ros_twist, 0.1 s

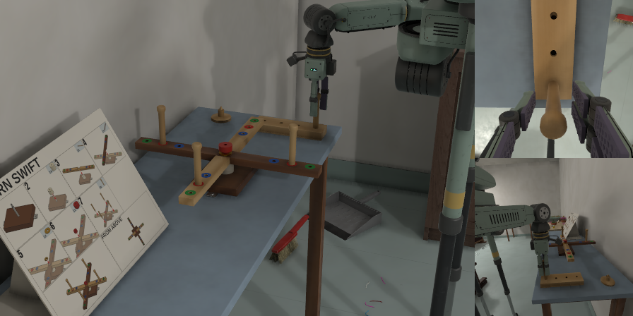R 525 -136 88, 0 0 -100, 5 -100 0, 44. Base. Camera -57 1765 898, 36 -82 -44, -92 -39 -1

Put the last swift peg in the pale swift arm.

twist: {linear: {x: 0.000, y: 0.000, z: -0.015}, angular: {x: 0.00, y: 0.00, z: 0.00}}
gripper: {position: 0.044}
cmd_vel: {linear: {x: 0.000, y: 0.000}, angular: {z: 0.00}}
